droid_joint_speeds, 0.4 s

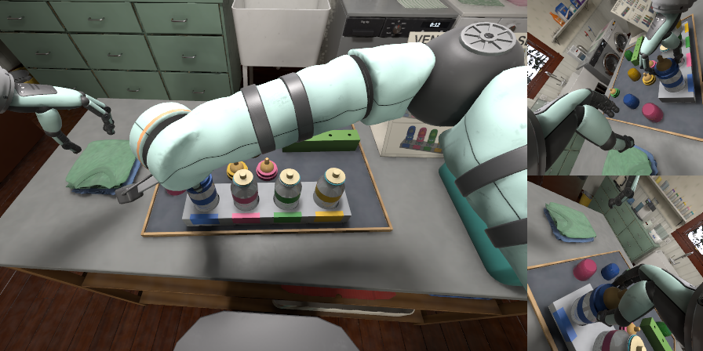R joints 111 17 -81 103 89 -95 121, 398 155 142, 2 -1 -100, 92 39 1, 44, tips 13 11 104, 17 67 105, 3 68 105. L joints 51 115 -37 124 130 -54 9, 420 325 214, 0 0 -100, -82 58 0, 46, tips 12 -10 105, 18 -68 105, 3 -69 105. Torso joints 219. Base. Head 3 45. Camera 151 7 492, 59 4 -81, 6 -100 -1

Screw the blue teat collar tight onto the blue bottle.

[0.00, 0.05, 0.06, 0.04, 0.03, -0.02, -0.05, 0.64, 0.000, 0.000, 0.000, 0.000, 0.000, 0.000, 0.000, 0.000, 0.000, 0.00, 0.00, 0.01, 0.02, -0.02, -0.01, 0.03, 0.42, 0.000, 0.000, 0.000, 0.000, 0.000, 0.000, 0.000, 0.000, 0.000, 0.000, 0.000, 0.000, 0.000, 0.00, 0.00]
